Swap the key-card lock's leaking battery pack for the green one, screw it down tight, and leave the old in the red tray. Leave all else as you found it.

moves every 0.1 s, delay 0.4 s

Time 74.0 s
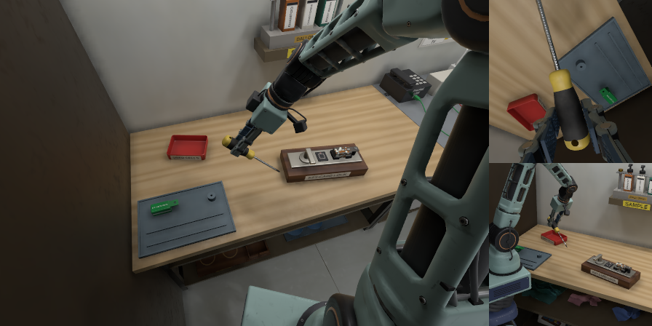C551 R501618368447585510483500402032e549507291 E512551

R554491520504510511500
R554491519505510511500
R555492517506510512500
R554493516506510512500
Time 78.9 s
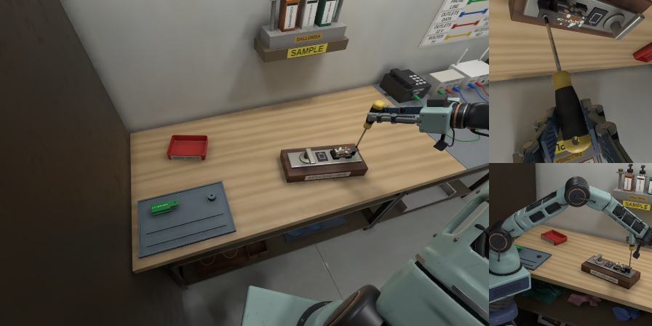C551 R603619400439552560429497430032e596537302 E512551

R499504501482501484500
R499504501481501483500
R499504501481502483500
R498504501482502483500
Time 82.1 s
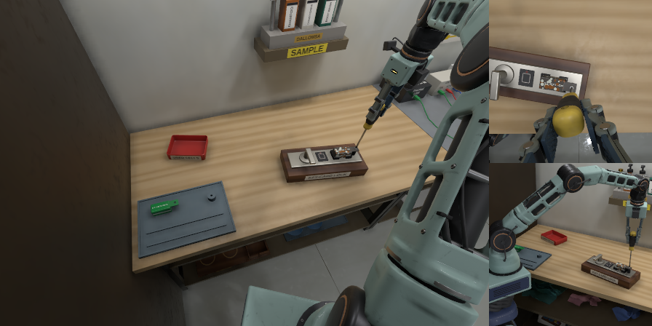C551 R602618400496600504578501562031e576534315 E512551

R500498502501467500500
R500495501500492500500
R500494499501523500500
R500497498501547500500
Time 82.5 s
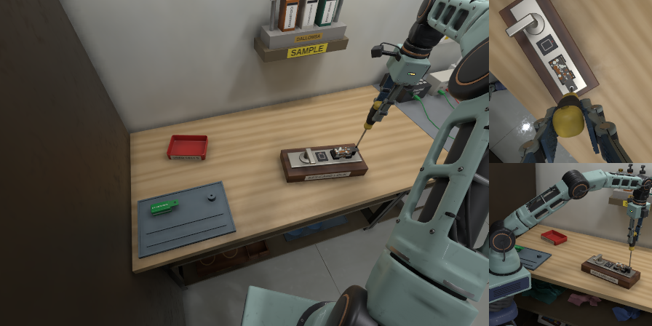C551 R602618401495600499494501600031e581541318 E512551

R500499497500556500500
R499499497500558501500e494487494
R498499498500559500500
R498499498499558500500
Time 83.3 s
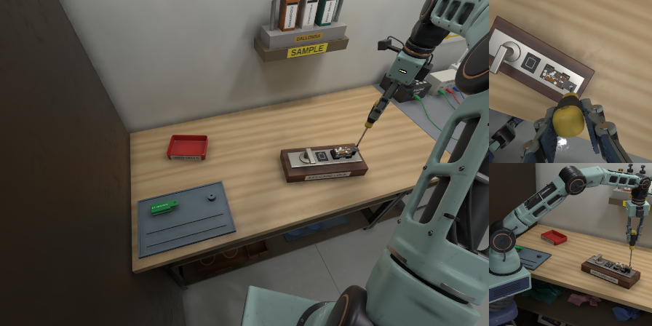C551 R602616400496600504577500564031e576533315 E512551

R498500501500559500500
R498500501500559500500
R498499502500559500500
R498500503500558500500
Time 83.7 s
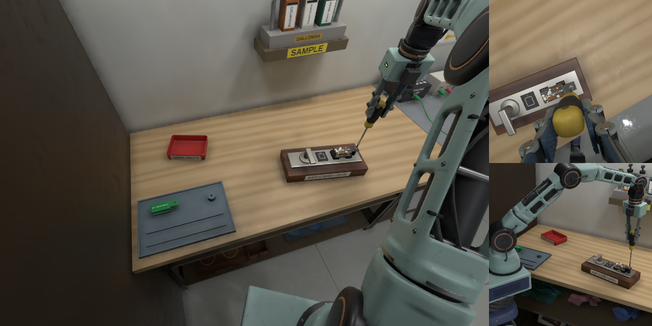C551 R601616399500600506600501491031e571530315 E512551

R499500503500558500500
R500500502500558500500
R501500503500558500500
R501500503500558500500
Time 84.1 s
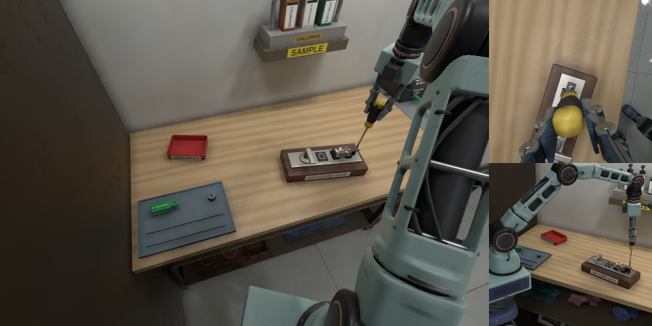C551 R600616400504600503546501411031e562531319 E512551

R501500502500559500500
R502500502501558500500
R503500501500560499500
R503500501500555500500
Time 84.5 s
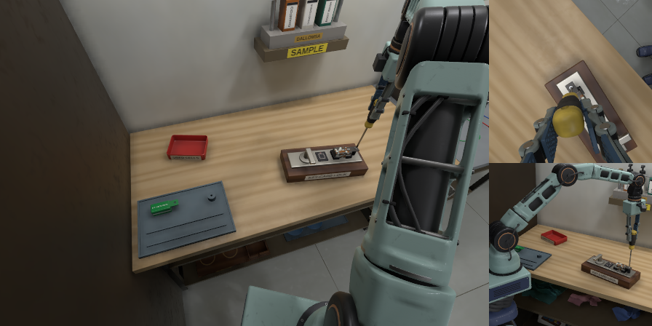C551 R600616401505600498461500408031e559537324 E512551

R501500501500534500500
R500500500500511500500
hold
hold
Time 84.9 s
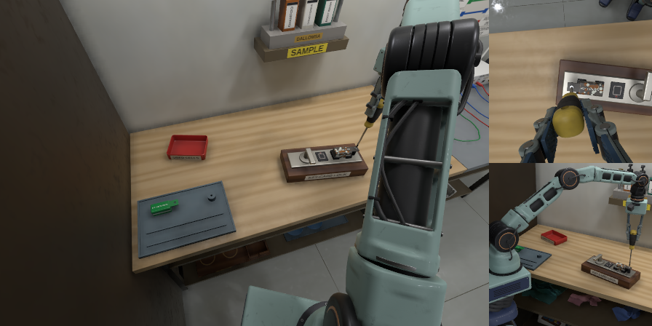C551 R601616402502600495404500472031e559542328 E512551

R500501500500500499500
R500502500
R500504500
R500506500501497500500
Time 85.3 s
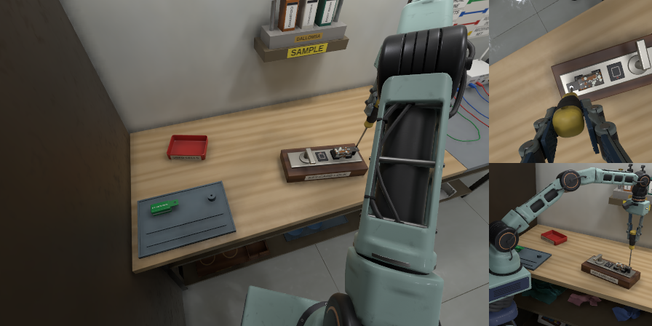C551 R601616402501600495400500491031e559543329 E512551

R499504499500478500500
R498503499500456500500
R498503499500446500500
R499503499500445500500
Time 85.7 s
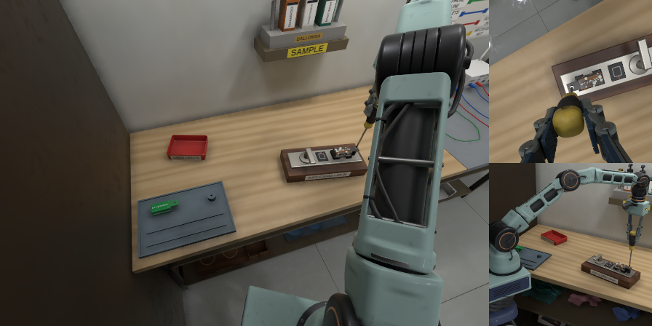C551 R601617402502600495400501491031e558542328 E512551

R499503498499445501500
R500503498499445501500
R500503498500445500500e511489488
R500503498500444500500
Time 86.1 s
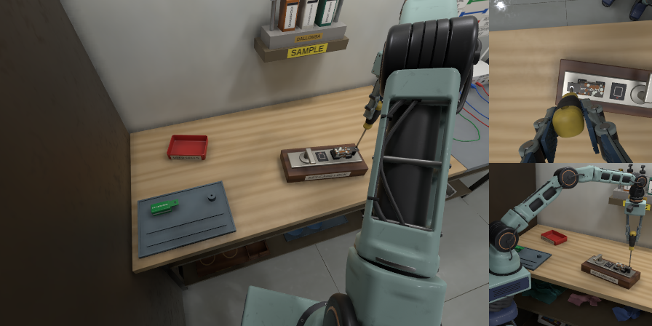C551 R600617402505600498425502433031e558537325 E512551

R501503498499444500500
R502503498499445501500
R502503498499444501500
R502503498500445500500
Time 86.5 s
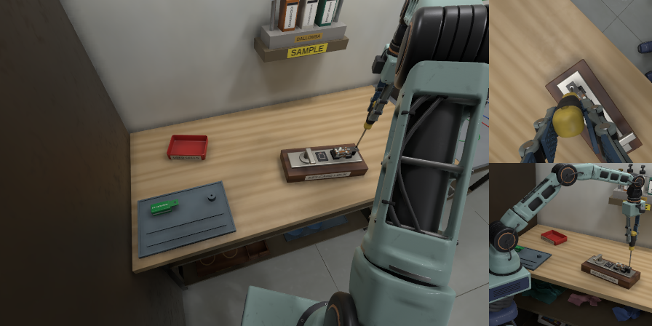C551 R600617401506600501488502401031e560533322 E512551

R502503498500445500500
R502503499500444500500
R503503500499444500500
R503503500499445500500
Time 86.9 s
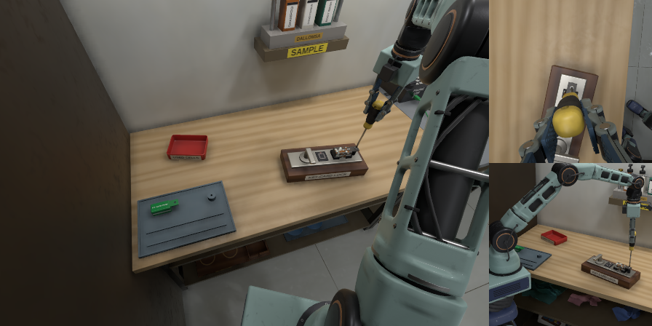C551 R600617400503600505573501432031e567530317 E512551

R503503500500445500500
R503503500500444500500
R502503501500445500500
R502503502500444500500
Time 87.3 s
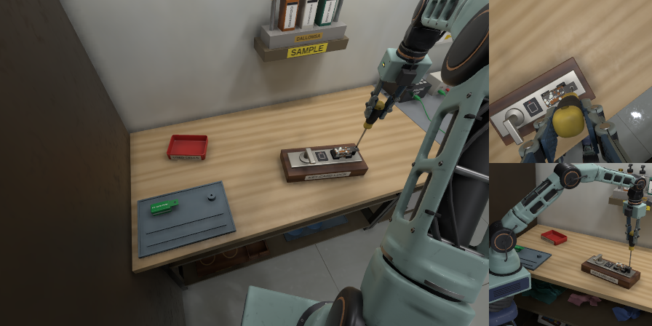C551 R601617400499600505600501508031e573532315 E512551

R501503502500445500500
R501503502500444500500
R501503502500444500500
R500503503500444500500
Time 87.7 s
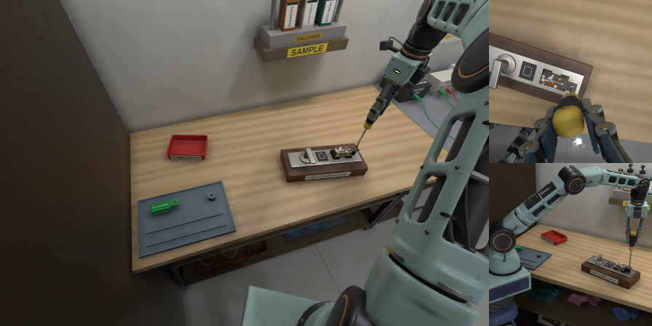C551 R602617400496600502561501579031e579537316 E512551

R500503502500444500500
R499502502500448501500
R500499501500467501500
R500495500500493501500
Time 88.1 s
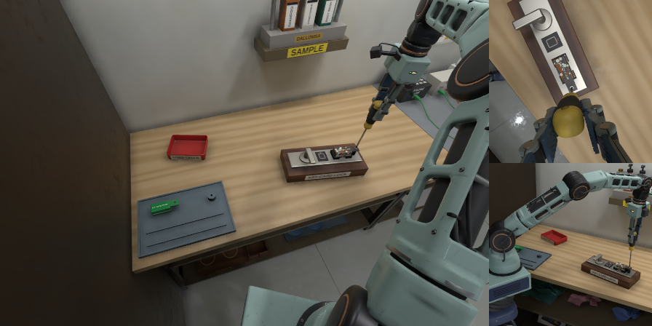C551 R602617401496600498483501599031e581542319 E512551

R501494499501523500500
R501496498501546500500
R501499497500556501500
R501500497499558501500
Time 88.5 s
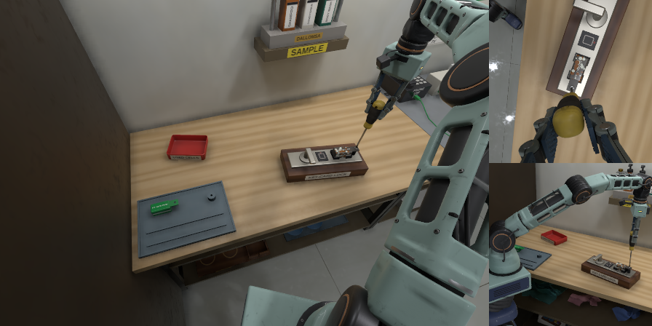C551 R602617401497600495430502572031e581544320 E512551

R500500498499558500500
R499500498500558500500
R498499498500558500500e493485492
R498499497500558500500
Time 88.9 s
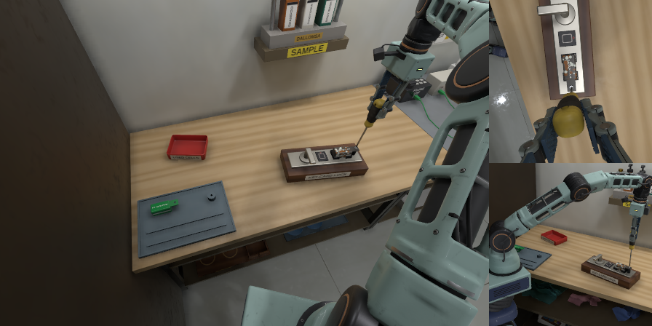C551 R602616401495600498481501598031e581541318 E512551

R498500498499559500500
R498499499499559500500
R497499500500559500500
R497500500500559500500
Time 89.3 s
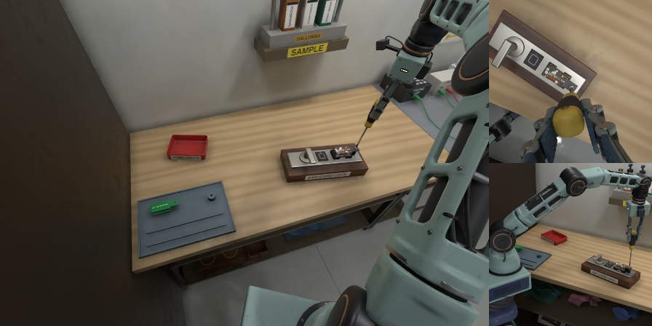C551 R602616400496600503572501570031e577534315 E512551

R498499501500559500500
R498500501500558500500
R498500501500558500500
R498500502500559500500
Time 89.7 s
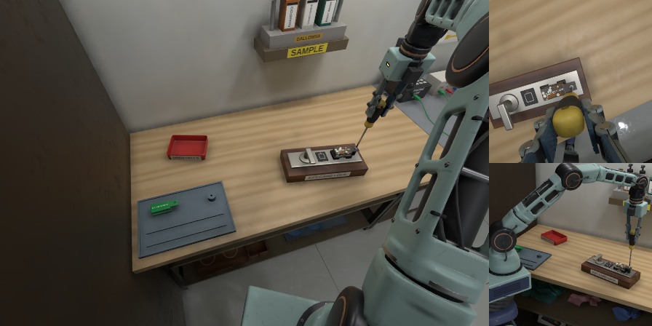C551 R601616399499600505600501499031e572531315 E512551

R499500503500559500500
R499500503500559500500
R500499503500559499500
R501500502500559500500
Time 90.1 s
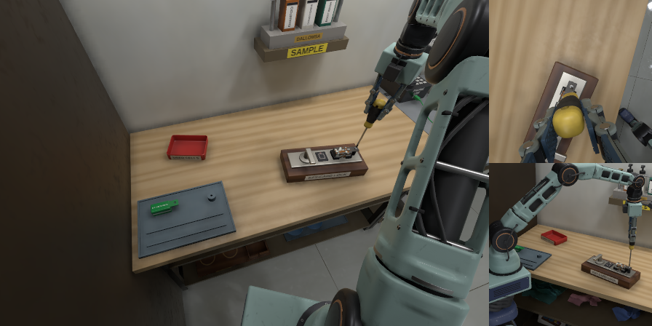C551 R600616400503600504554501416031e564531318 E512551

R501500502501559500500
R502500501500554500500
R501500501500533499500
R501501501500511499500
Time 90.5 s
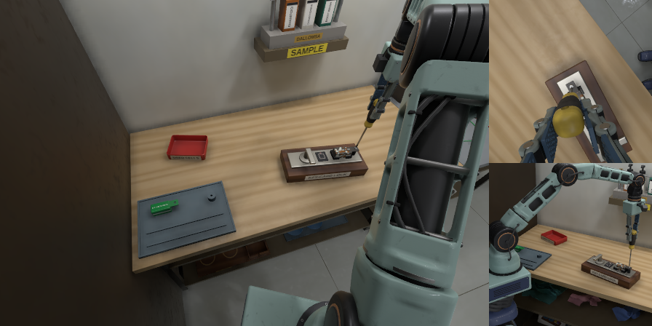C551 R599616401505600499468501405031e559535323 E512551

R500499500500502500500
hold
R500500500
hold
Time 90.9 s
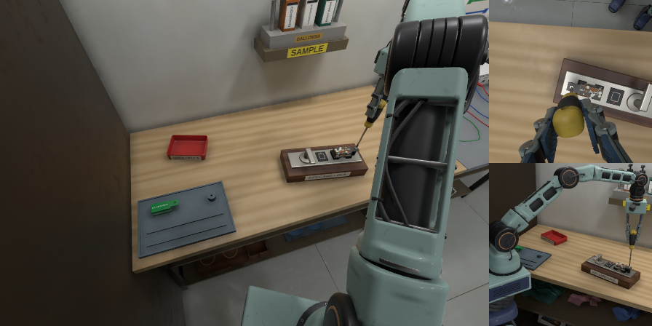C551 R600616402504600496418501443031e558538326 E512551

R500501500
R500503500
R500505500
R499506500500497500500
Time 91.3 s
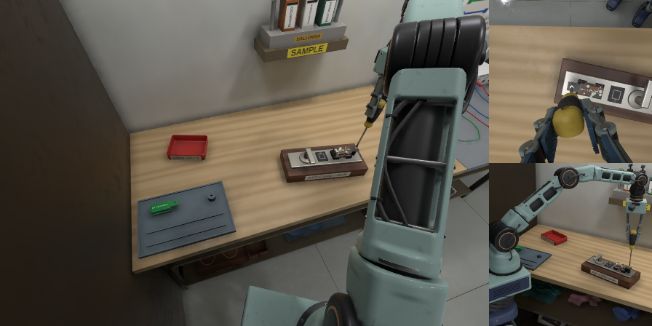C551 R600616402504600496418501443031e558539326 E512551

R499504499500476500500
R498503498500454500500
R499503498500444500500
R500503498500442501500
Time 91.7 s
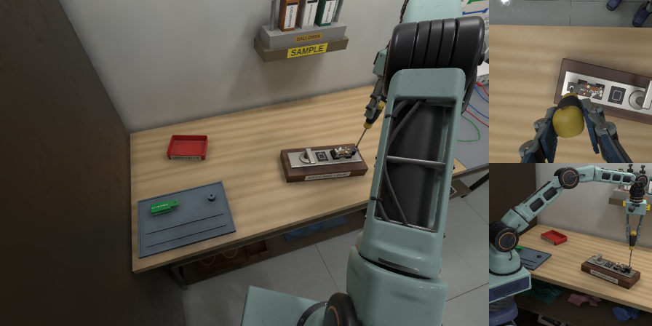C551 R600617402504600496419501442031e558539326 E512551

R501503498499441501500
R500503498499442500500
R500503498500442500500e516493488
R502503498500441501500
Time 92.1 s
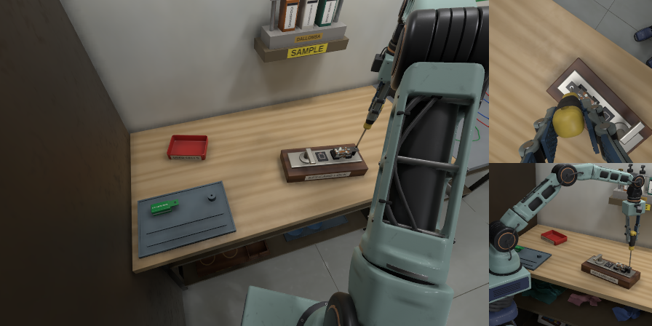C551 R600617401506600501482502402031e560534322 E512551

R503503498499441501500
R502503499500442500500
R502503499500442500500
R502503499500442500500
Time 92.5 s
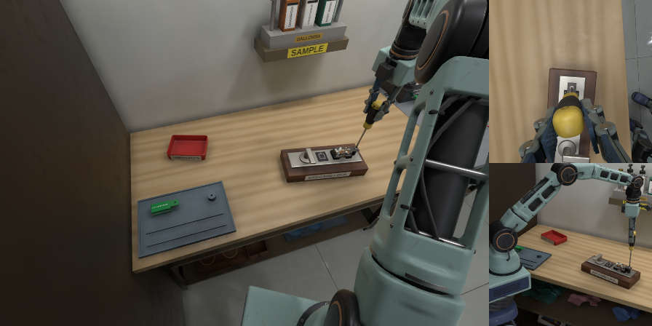C551 R600617400504600504555501416031e564531319 E512551

R503503500500441500500
R502503501500442500500
R502503502499442500500
R502503502500441500500
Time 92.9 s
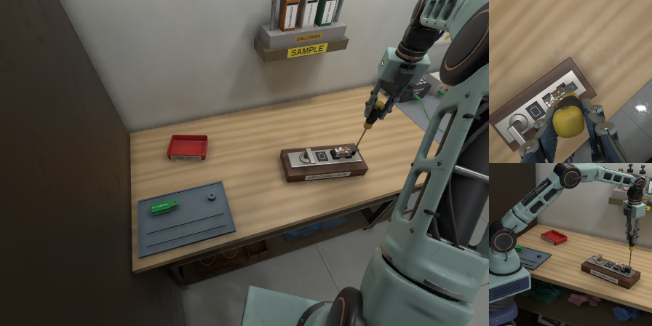C551 R601617400499600505600501499031e572531315 E512551

R502503501500441501500
R501503502500441501500
R500503502500441500500
R500502502501446500500
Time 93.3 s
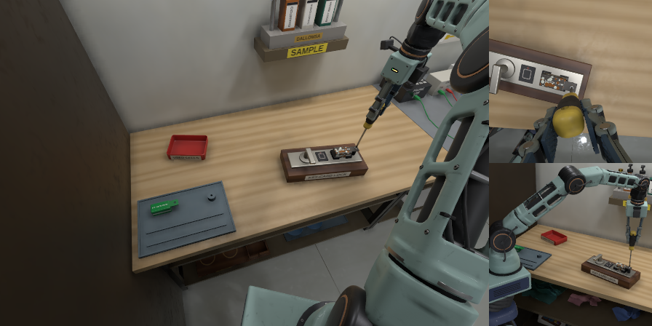C551 R602617400496600502565501576031e578536316 E512551

R500499501501466501500
R500495500500492501500
R500494499500522500500
R500496498500546500500
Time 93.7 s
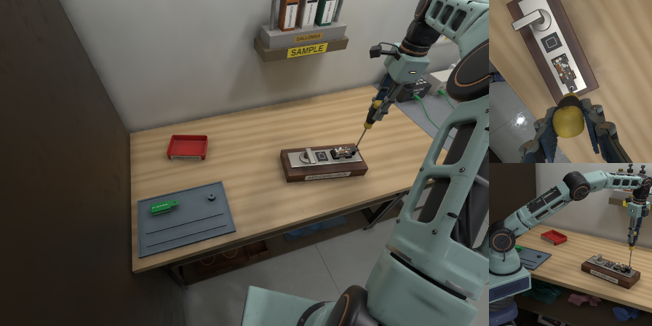C551 R602617401496600498486501599031e581541318 E512551

R500499497500556500500
R499500498500558500500
R498499498500559500500
R498499498500558500500
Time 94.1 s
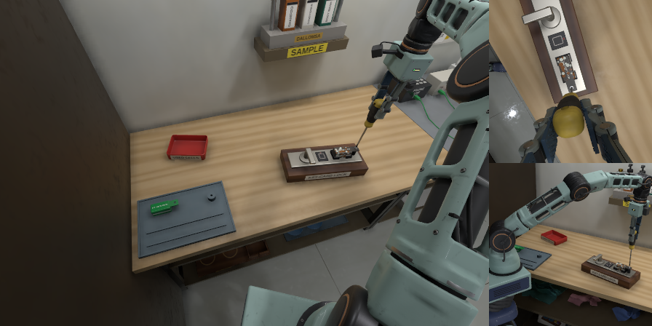C551 R602615401495600499511501599031e581540317 E512551

R498500498500559500500
R497500499500559500500
R497499500500558500500
R498499501500558500500
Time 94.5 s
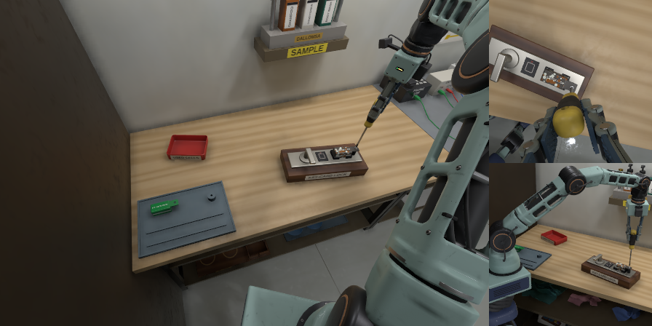C551 R601616400496600503577501563031e577535315 E512551

R498500501500558501500e489498504
R498500501500558500500
R499500501500559500500
R498500502500559500500
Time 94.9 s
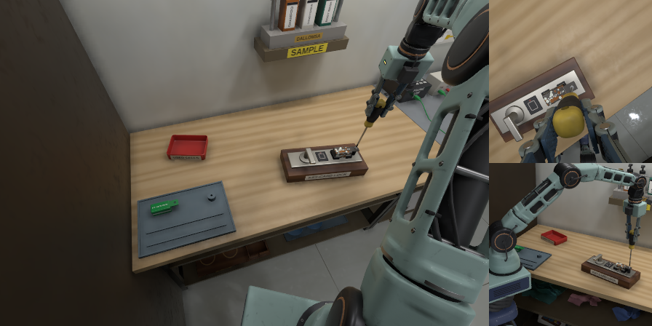C551 R600615400501600505595501469031e569530315 E512551

R499500503500559500500
R500500503500559500500
R500500502500558500500
R501500502500559500500
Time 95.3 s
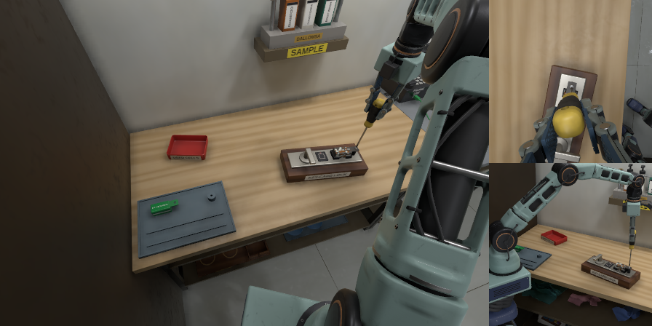C551 R600616400504600503537501407031e564531318 E512551

R501499502500558499500
R501500502500559499500
R502500501501559500500
R503500501501555500500
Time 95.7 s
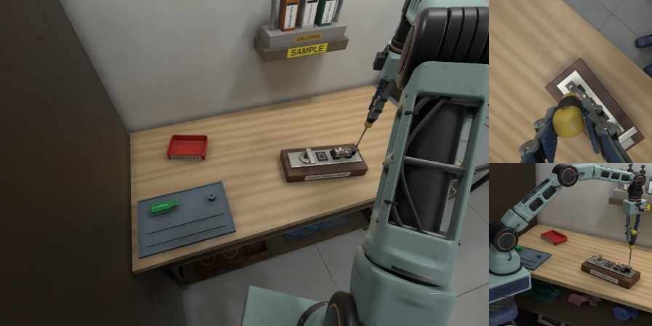C551 R600616401505600499461501408031e560534322 E512551

R502500500500534500500
hold
hold
R500500500500500500500
